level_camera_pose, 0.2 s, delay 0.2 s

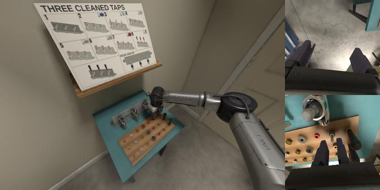R 83 543 384, 0 100 0, 80 0 60, 22. L -398 250 -10, 0 100 0, 95 0 32, 94. Base. Head -19 44. Camera 1425, 0 69 72, 100 0 0
R521636346500600500580500560022 L401562247500600500595500532094 B500500500 E500500

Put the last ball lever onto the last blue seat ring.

R521644346
